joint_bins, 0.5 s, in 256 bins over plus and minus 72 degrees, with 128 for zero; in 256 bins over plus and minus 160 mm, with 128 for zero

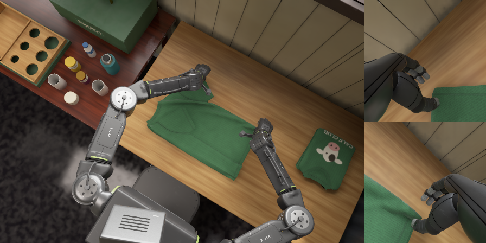R joints 79 43 -104 90 44 -49 70, 605 -198 61, 0 0 -100, 100 0 0, 36, tips 13 15 104, 17 63 105, 3 64 105, -10 64 102, -23 66 92. L joints 79 22 -102 61 55 -46 59, 686 131 61, 0 0 -100, -100 0 0, 36, tips 13 -15 104, 18 -64 105, 4 -64 105, -11 -65 102, -23 -66 92. Torso joints 742. Base. Camera 268 2 1248, 16 9 -98, 51 -86 0

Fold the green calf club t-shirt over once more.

120 124 128 121 121 133 131 114 128 128 128 128 128 128 128 128 128 128 128 128 128 128 128 121 122 129 115 126 135 126 115 128 128 128 128 128 128 128 128 128 128 128 128 128 128 128 128 128 128 128
